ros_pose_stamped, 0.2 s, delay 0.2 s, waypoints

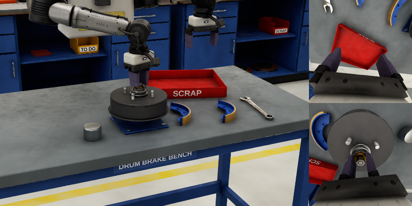R 601 -41 152, 0 0 -100, 33 -94 0, 29. L 471 269 227, 0 0 -100, 0 -100 0, 94. Base. Camera 2049 -641 682, -85 39 -36, 41 91 1
right_pose: {position: {x: 0.6010, y: -0.0414, z: 0.1519}, orientation: {x: 0.986, y: 0.168, z: 0.001, w: 0.001}}
right_gripper: {position: 0.0290}
left_pose: {position: {x: 0.4707, y: 0.2686, z: 0.2269}, orientation: {x: -1.000, y: 0.000, z: 0.001, w: 0.000}}
left_gripper: {position: 0.0940}
base: {forward: 0.0000, left: 0.0000, turn_left: 0.000}

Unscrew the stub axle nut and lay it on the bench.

right_pose: {position: {x: 0.6009, y: -0.0415, z: 0.1526}, orientation: {x: 0.960, y: -0.279, z: 0.000, w: 0.000}}
left_pose: {position: {x: 0.4705, y: 0.2687, z: 0.2274}, orientation: {x: -1.000, y: 0.000, z: 0.000, w: 0.000}}
base: {forward: 0.0001, left: 0.0007, turn_left: 0.000}
